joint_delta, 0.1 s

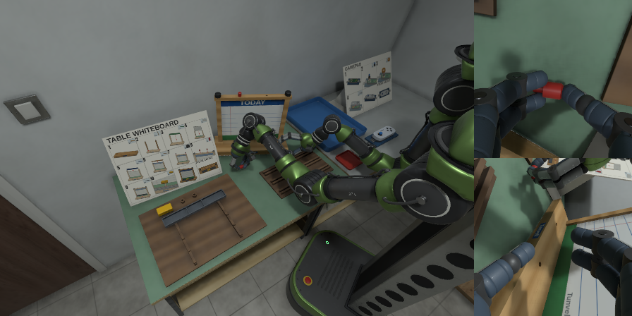R joints -4 -9 123 24 -88 -18, 541 -78 103, 79 54 -28, 35 -3 94, 34, tips 0 -26 146, 12 25 146, -12 25 147. L joints -19 34 72 -39 -104 -98, 650 94 43, -1 -4 -100, 28 96 -4, 12, tips 0 16 144, 12 -14 146, -12 -14 146. Torso joints 539. Base. Camera 233 686 874, 41 -55 -73, -80 -61 1

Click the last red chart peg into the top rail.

R500500500500500500501t500500500i500499500m500500500 L501500502503498505488t500494498i500506498m500506498 B500500500
